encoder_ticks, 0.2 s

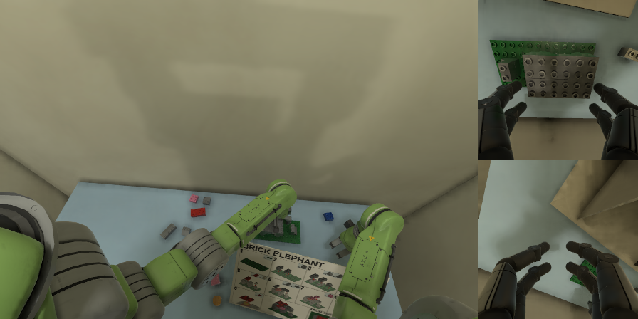R joints 23 -33 50 78 141 117 -6, 357 -314 130, 0 0 -100, -56 83 0, 24, tips 18 -20 146, 18 20 146, -18 20 146, -18 -19 146. L joints -37 -1 43 37 22 -89 -22, 450 -64 67, 10 0 -99, -7 100 -1, 109, tips 18 62 147, 18 -63 147, -18 -59 146, -18 60 147. Torso joints 833. Base. Camera 104 11 929, 57 10 -81, 17 -99 0
2309,1668,2622,2940,3650,3383,1977,24,18,-20,146,18,20,146,-18,20,146,-18,-19,146,1624,2041,2533,2472,2303,1038,1799,109,18,62,147,18,-63,147,-18,-59,146,-18,60,147,833,0,0,2048

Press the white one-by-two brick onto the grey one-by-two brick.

2309,1668,2622,2940,3650,3383,1977,24,18,-20,146,18,20,146,-18,19,146,-18,-19,146,1624,2035,2541,2476,2306,1029,1802,104,18,60,147,18,-61,147,-18,-59,146,-18,60,146,833,0,0,2048
